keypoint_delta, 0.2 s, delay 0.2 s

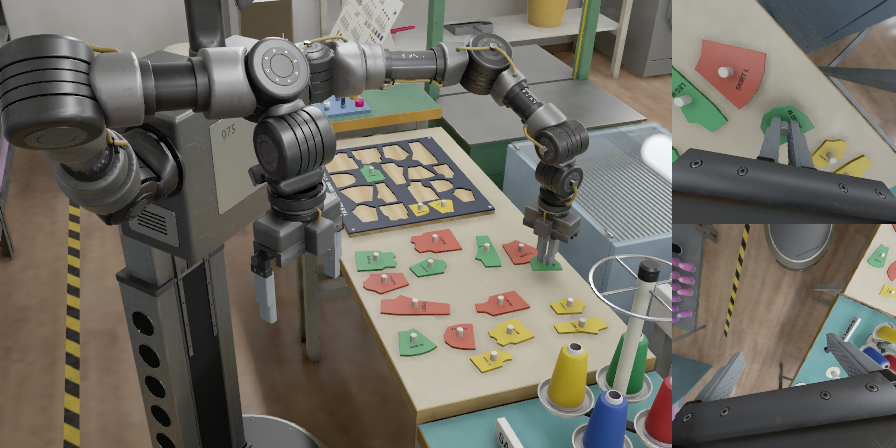R -54 599 789, 0 100 0, 65 0 76, 110. L 449 982 1396, 0 100 0, 71 0 -70, 11. Base. Camera 1033, -1 54 84, 100 1 0

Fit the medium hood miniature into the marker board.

R500500501 L458486592487501505513501497 B500500500
